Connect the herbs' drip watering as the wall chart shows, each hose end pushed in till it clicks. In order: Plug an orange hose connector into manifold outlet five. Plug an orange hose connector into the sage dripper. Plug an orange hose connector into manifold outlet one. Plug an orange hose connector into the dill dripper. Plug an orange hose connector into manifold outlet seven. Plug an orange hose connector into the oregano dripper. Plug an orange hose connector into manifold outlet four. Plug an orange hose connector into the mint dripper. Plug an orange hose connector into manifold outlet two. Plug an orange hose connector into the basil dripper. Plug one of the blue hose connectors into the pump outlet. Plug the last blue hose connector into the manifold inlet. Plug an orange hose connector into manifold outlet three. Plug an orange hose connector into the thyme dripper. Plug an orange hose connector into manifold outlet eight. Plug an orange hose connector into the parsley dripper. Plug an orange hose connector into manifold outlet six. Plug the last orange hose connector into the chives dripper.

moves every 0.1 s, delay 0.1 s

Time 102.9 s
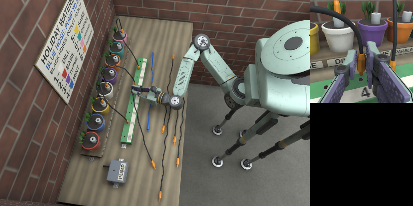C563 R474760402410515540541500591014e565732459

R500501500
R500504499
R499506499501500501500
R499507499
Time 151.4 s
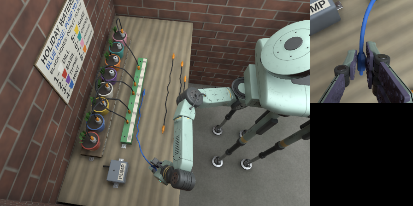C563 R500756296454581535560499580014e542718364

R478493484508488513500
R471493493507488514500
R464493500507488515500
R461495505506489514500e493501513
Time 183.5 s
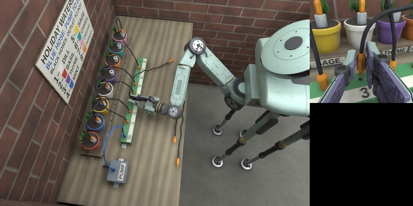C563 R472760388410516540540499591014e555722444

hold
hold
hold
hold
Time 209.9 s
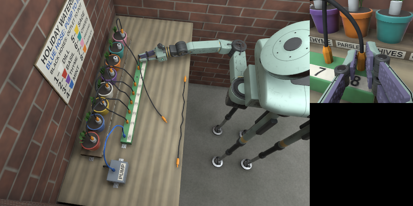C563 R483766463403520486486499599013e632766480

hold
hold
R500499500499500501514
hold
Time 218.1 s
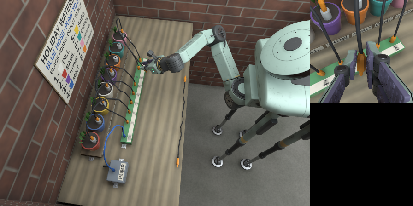C563 R487735427439566544557499582014e583719462

R468495533510494516500
R465497528509493515500
R461500523509493516500
R457504521508494516500
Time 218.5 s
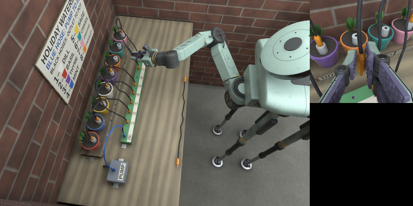C563 R473733440422544545550499587014e586730469

R454507519507494516500e494521505
R455509518506494514500e492520503
R459511516505494512500e488522501
R469511512503496508500e490520501
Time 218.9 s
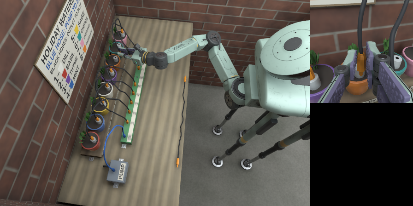C563 R452736450411520541542499591014e582741471

R480509507502498505500
R490506503
hold
hold
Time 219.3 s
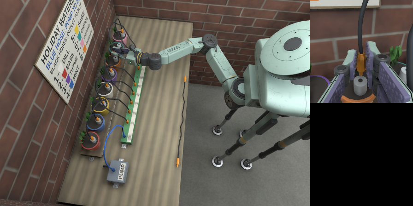C563 R447738452410516540541499591014e580745471

hold
R501501498
R502502497501499499500
R501503498
R500504500500500500500
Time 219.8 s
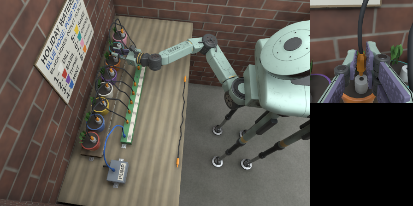C563 R448739451410516540540498592014e580745471

R500505500
R500505500
R500507500
R500509500
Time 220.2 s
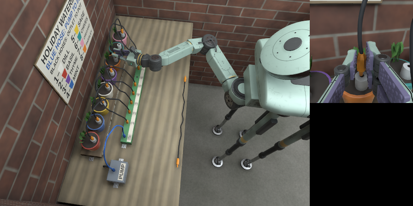C563 R448741451410516540540498592014e580746472

R500511500
R500513499
R500512499
R499513500499500497500
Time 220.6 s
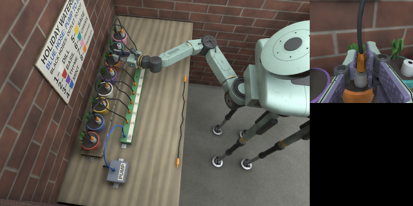C563 R448743451410514540540498591014e580749472

R498512500498500495500
R498508500497500495500
R499503499499500497500e500494499
R500499499500500501500e502495500
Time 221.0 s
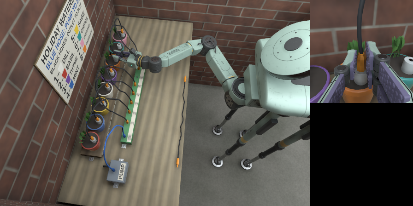C563 R448744451410517540540498591014e580748472

Re501498500
R500498499
hold
hold
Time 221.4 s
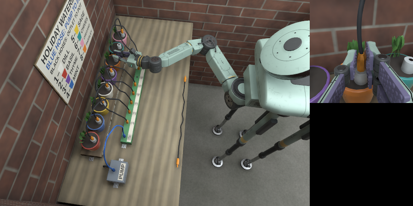C563 R448744451410516540541498591014e580747472

R500498499501499501514
hold
hold
hold
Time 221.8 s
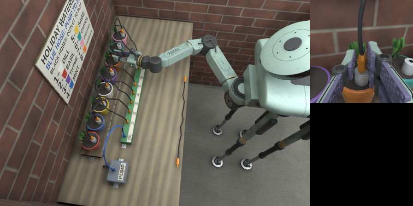C563 R448744451410515540540497592021e580747472

hold
hold
R505500498
R513500494499500499500
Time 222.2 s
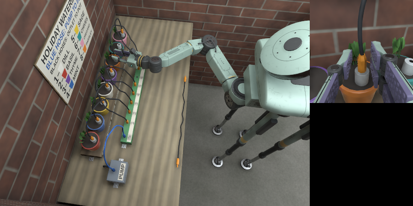C563 R448744451410515540540498592028e581747472

R526498489499499499500
R538496484500499499500e524493508
R544496481499498498500e528490508
R548496478499497497500e532489508
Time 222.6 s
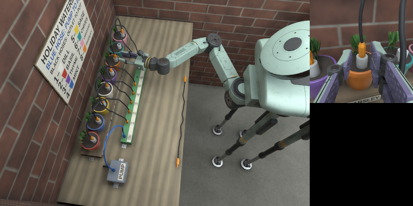C563 R460743445409517538539498592028e587746474

R550495478498495496500
R549495478498494494500
R546494479498491492500
R542494481497488490500e541489502
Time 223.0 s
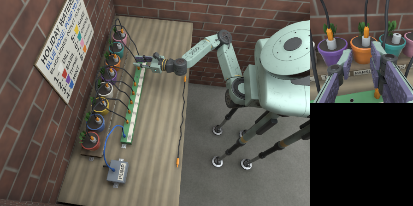C563 R481741436408524531531498595028e601743477

R535494484497486488500e539490501
R527495487497486487500
R521496490498485487518
R517498493499485487500
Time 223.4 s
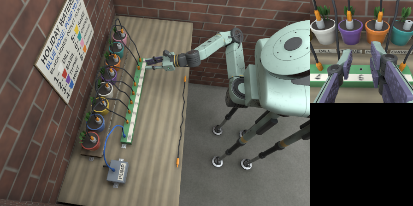C563 R495739429409540512512498599028e617739478

R517500495499485487500
R517501496499485488500
R519503498500485488500
R519505499501485487500
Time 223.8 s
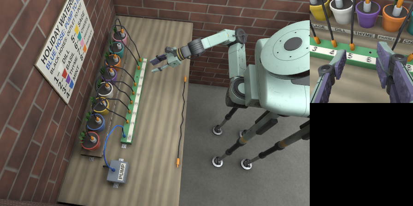C563 R503739427418556492490499599046e622740478

R518506499502485487500
R518507500503485488500
R519508501504486488500
R519509502504486488500
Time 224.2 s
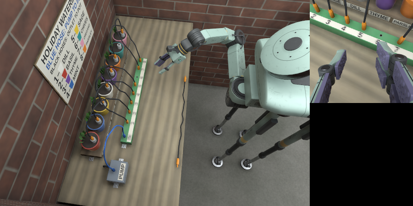C563 R511742427432570478469499595046e621743479

R519509502505485488500
R519509502505485488500
R519509502506486488500
R519509503507486488500
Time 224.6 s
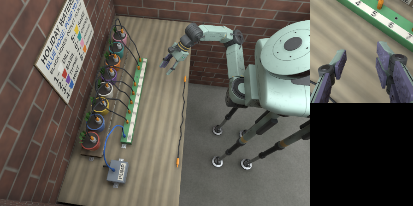C563 R519745428450582471449500586046e619744479

R519509503507486489500
R519509502508486490500
R520509502508486490500
R519508503509485491500
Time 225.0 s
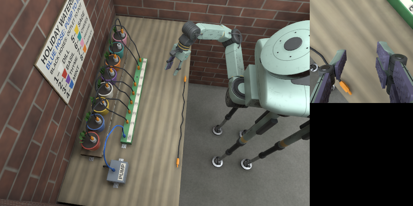C563 R529750429472592472430500572046e616741478

R519508503509485492500e503483495
R519509503509486492500e506480494
R520509503510486492500e507479493
R519509503511486493500e508478492
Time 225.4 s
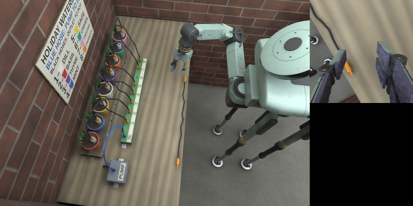C563 R536753430486597480418501557046e617736477

R518509504511486493500e505483494
R517508503511486494500e500491497
R515510503511486495500e498495498
R514511503511486495500
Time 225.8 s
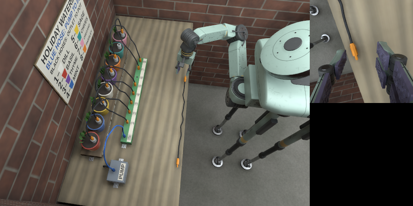C563 R544757432498600494408501539046e619729475

R512511502511486496500e500493497
R509512502511486497500e504485493
R505511501509489498500e505484493
R502508501507492499500
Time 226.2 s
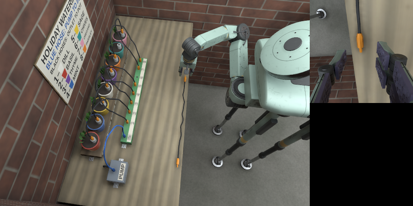C563 R548762433503599512402501518046e620724472

R501505500504495499500
R500503500
hold
hold
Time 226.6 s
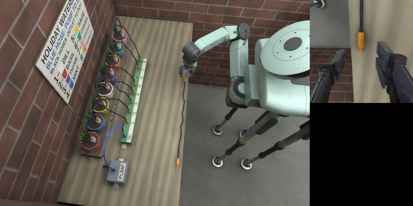C563 R549764433504599516401501513046e619724472

hold
R500506498500500500482
R500513496
R501522494
R501526494
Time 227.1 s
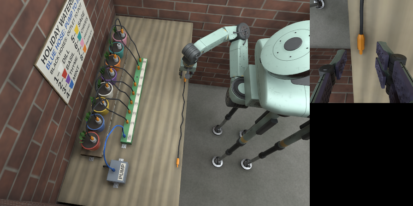C563 R549767431504599516401501513039e619725473

R501524496
R500518498
R500511499
R500508499
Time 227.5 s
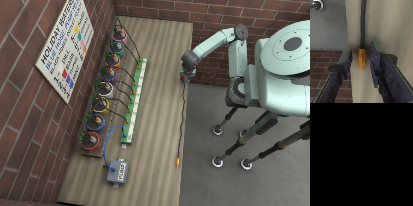C563 R549777430504599516401501514028e618728474

hold
hold
R500500500500500500472
hold
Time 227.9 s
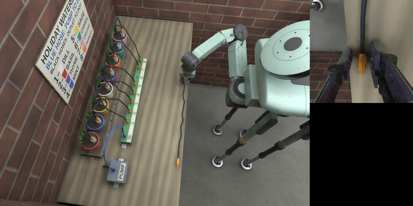C563 R549778430504599516401501513028e618729474

hold
hold
hold
hold
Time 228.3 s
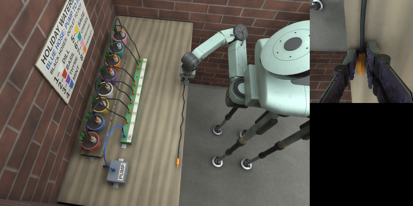C563 R549778430504599516401501513014e618729474

hold
hold
hold
hold
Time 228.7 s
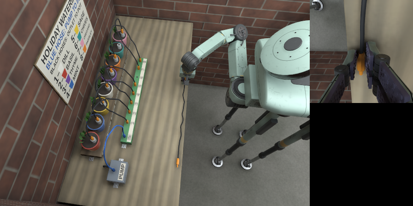C563 R549778430504599516401501513014e618729474

R500495500497502501500
R500489500494504501500
R499483500490507502500
R496479500487509502500
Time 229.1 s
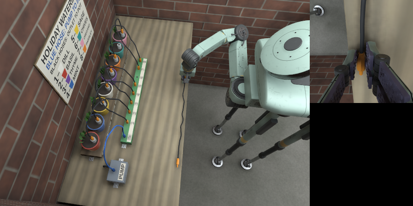C563 R549775430503599510402501517014e619730475

R492478501486510503500
R489481501486510504500
R486484502485510505500
R483487503485510505500
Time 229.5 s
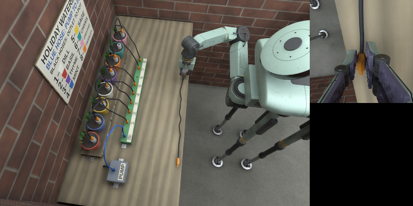C563 R544765430496599486406501533014e623735476

R479489504486510506500
R477491505486510507500e501513503
R475493506486510507500e500513503
R474494506487510508500
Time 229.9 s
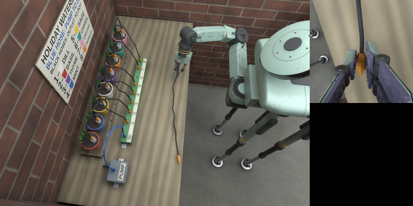C563 R535761432484593467411501546013e623740478

R472495506487510508500
R472496506487510509500
R471496506487511509500
R471496506488511510500
